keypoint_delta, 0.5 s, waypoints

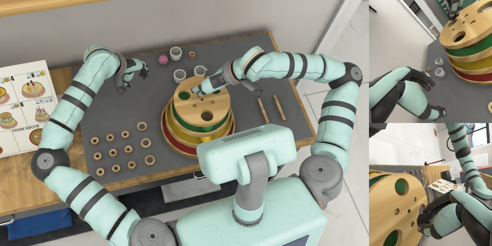R 106 999 615, -21 88 43, -89 1 -45, 19, tips 13 22 105, 21 53 106, 6 55 105. L -98 1043 663, 0 100 0, -71 0 -70, 44, tips 12 -11 105, 20 -68 106, 5 -67 105. Base. Camera 1226, 4 89 45, 100 -5 0

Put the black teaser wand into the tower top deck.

R503511489482501488509500500t501512497i499492498m500495499 L500500500503500503496500497t500500500i500500500m500501500
